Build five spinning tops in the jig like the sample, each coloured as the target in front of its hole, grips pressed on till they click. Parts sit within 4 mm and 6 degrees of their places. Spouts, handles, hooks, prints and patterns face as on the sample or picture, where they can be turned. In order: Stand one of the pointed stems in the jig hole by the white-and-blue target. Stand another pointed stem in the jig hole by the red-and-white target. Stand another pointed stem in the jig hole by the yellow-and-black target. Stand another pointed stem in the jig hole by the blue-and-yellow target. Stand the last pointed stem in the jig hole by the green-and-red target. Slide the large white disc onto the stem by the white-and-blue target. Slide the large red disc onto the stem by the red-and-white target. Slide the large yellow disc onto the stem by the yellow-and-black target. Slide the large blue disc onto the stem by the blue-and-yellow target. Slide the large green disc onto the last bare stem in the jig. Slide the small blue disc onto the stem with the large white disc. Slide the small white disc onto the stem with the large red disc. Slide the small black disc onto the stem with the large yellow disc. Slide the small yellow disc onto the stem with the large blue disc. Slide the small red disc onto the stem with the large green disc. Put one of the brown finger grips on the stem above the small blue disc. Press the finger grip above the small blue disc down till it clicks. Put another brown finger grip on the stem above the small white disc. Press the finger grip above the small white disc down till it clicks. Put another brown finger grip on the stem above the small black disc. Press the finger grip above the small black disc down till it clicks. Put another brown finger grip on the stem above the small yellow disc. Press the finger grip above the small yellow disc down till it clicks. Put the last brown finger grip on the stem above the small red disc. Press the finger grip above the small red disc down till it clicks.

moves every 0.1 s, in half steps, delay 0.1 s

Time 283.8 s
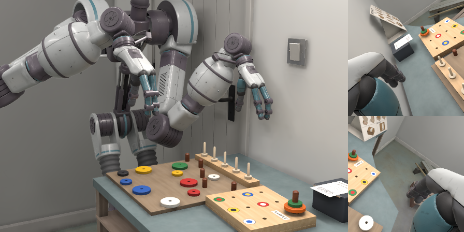C514 R481573582501600500549499413119t521486652i530630654m506630655e365568625 L570596669501600500450500587119t521513652i530370654m506370654e492627712

hold
B500498500
B500493500
B500486500
B500480500
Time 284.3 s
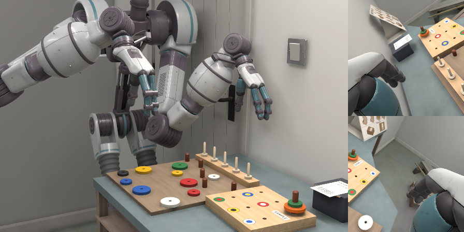C514 R480573582501600499549499413119t521486652i530630654m506630655e364568624 L569597668500600500450500587119t521513652i530370654m506370654e491627712

B500474500
B500470500
B500467500
B500466500
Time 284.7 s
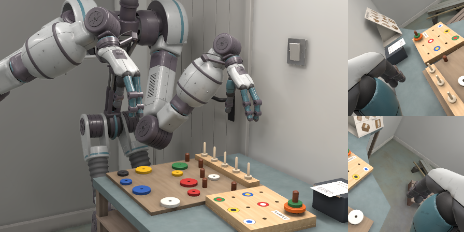C514 R469573576501600500549499413119t521486652i530630654m506630655e355568619 L558596662501600500450500587119t521513652i530370654m506370654e481627707

B500467500
B500469500
B500472500
B500476500
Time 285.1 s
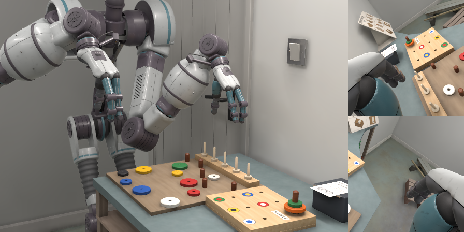C514 R456573568501600500549499413119t521486652i530630654m506630655e342568612 L546596655501600500450500587119t521513652i530370654m506370654e469627700

B500482500
B500488500
hold
B500498502
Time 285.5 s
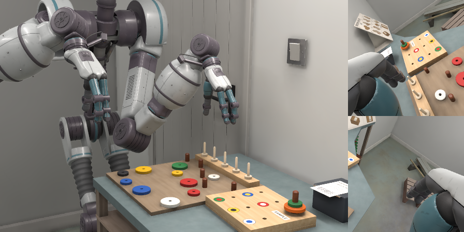C514 R450573565501600500549499413119t521486652i530630654m506630655e334568608 L539596651501600500450500587119t521513652i530370654m506370654e461627695

B499498505
B497495509
B497492511
B497491512
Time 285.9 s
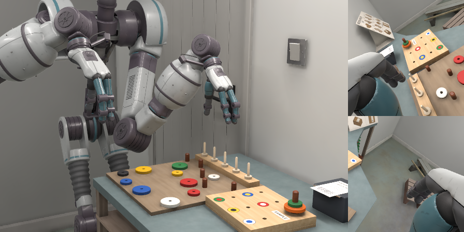C514 R453573566501600500550499414119t521486652i530630654m506630655e335568607 L541597654500600500449500586119t521513652i530370654m506370654e461627696

B497492511
B497493510
B498495507
hold
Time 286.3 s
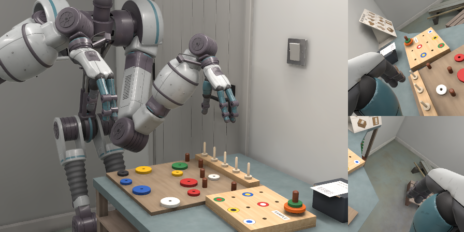C514 R454573566501600500553499415119t521486652i530630654m506630655e336568603 L539596657501600500446500584119t521513652i530370654m506370654e459627697

hold
hold
hold
hold
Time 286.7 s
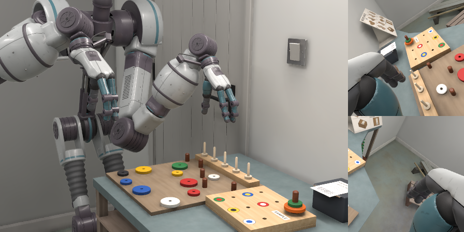C514 R454573566501600500553499415119t521486652i530630654m506630655e336568603 L539596657501600500446500584119t521513652i530370654m506370654e458627697

hold
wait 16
E489503
E465509
E433517
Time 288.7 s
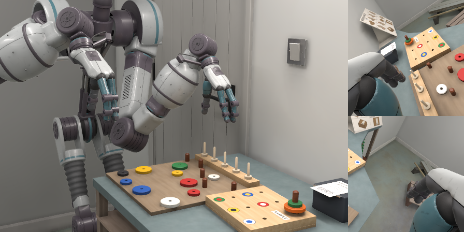C514 R454573566501600500553499415119t521486652i530630654m506630655e336568602 L539596657501600500446500584119t521513652i530370654m506370654e458627697

E401525
E375532
E356536
E348538
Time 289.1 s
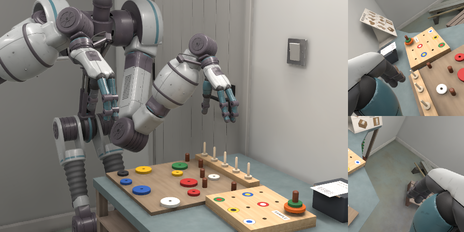C514 R454573566501600500553499415119t521486652i530630654m506630655e336568602 L539596657501600500446500584119t521513652i530370654m506370654e458627697

E350538
E363535
E386529
E417521
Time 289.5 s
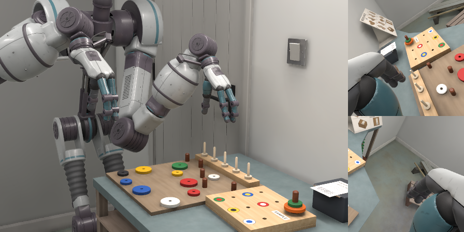C514 R454573566501600500553499415119t521486652i530630654m506630655e336568602 L539596657501600500446500584119t521513652i530370654m506370654e458627697

E452512
hold
hold
hold
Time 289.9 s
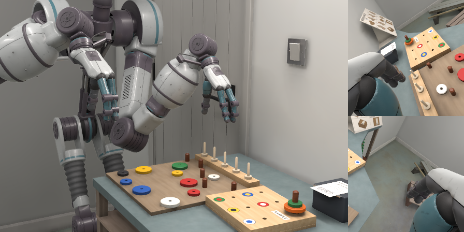C514 R454573566501600500553499415119t521486652i530630654m506630655e336568602 L539596657501600500446500584119t521513652i530370654m506370654e458627697

hold
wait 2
E502500
E517501
E543502
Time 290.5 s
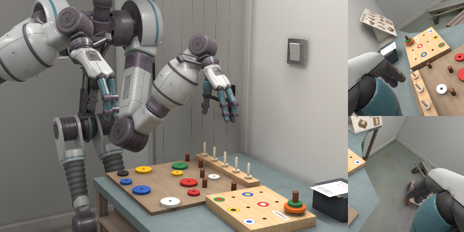C514 R454573566501600500553499415119t521486652i530630654m506630655e336568602 L539596657501600500446500584119t521513652i530370654m506370654e458627697

E576503
E606504
E631505
E646505
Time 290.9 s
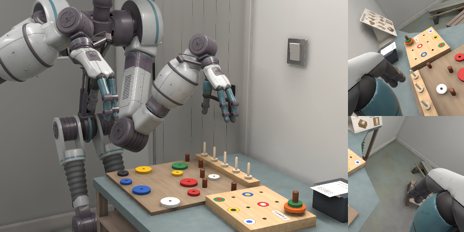C514 R454573566501600500553499415119t521486652i530630654m506630655e336568602 L539596657501600500446500584119t521513652i530370654m506370654e458627697

E652506
E646506
E630505
E604504
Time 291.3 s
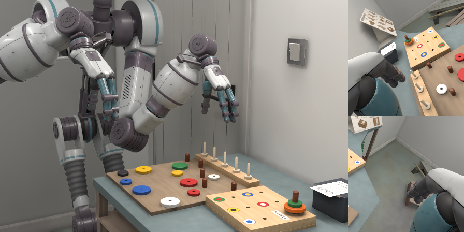C514 R454573566501600500553499415119t521486652i530630654m506630655e336568602 L539596657501600500446500584119t521513652i530370654m506370654e458627697

E571503
hold
hold
hold
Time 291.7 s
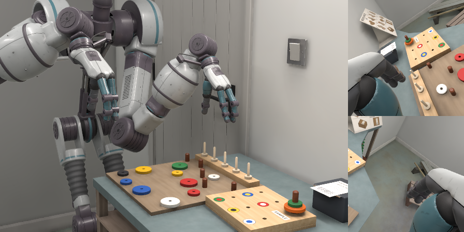C514 R454573566501600500553499415119t521486652i530630654m506630655e336568602 L539596657501600500446500584119t521513652i530370654m506370654e458627697

hold
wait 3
B500499501
B501495503
B503490507
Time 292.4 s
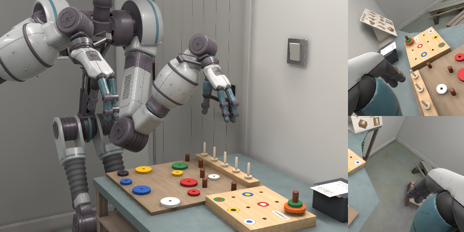C514 R455573566501600500553499416119t521486652i530630654m506630655e336568602 L539596657501600500446500584119t521513652i530370654m506370654e458627697

B504484511
B505478514
B507474517
B508471519
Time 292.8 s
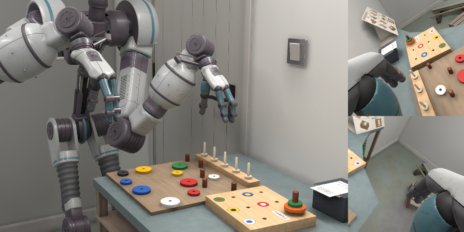C514 R456573562501600500556499417119t521486652i530630654m506630655e336568595 L537596656500600500443500582119t521513652i530370654m506370654e455627693

B508468521
B509465523
B509464524
B509465524
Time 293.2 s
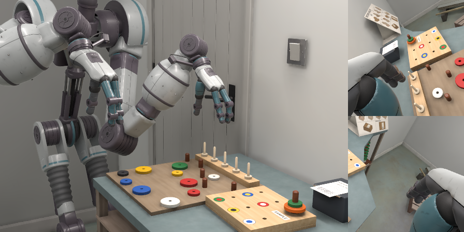C514 R458573554501600500562499421119t521486652i530630654m506630655e336568580 L533596653501600500437500578119t521513652i530370654m506370654e449627685

B509466523
B509467521
B508470520
B507474518
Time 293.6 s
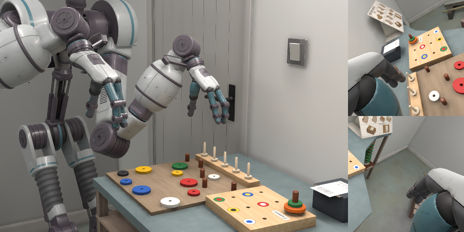C514 R460573545501600500567499426119t521486652i530630654m506630655e338568563 L529596649501600500432500574119t521513652i530370654m506370654e443627676

B505478514
B504483511
B503489508
B501495504
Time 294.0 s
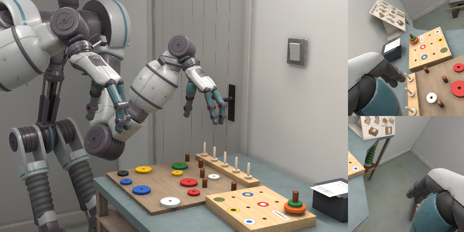C514 R462573540501600500570499429119t521486652i530630654m506630655e339568552 L526596647501600500429500571119t521513652i530370654m506370654e439627669

B499497504
B497495510
B494490520
B491485530
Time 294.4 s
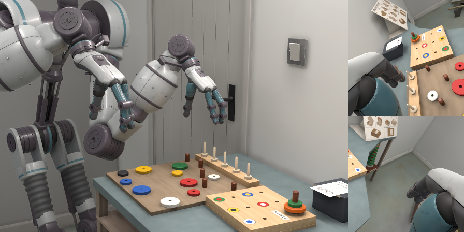C514 R465573542501600500572499430119t521486652i530630654m506630655e341568549 L526597650500600500428500569119t521513652i530370654m506370654e438627669

B489479540
B487475549
B484471556
B483468562
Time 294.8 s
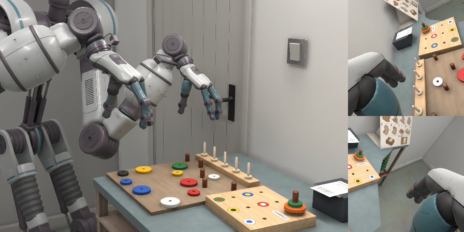C514 R475573549501600500580499440119t521486652i530630654m506630655e350568542 L522596665500600500419500559119t521513652i530370654m506370654e433627672

B482466568
B481464572
B480462574
B480461575
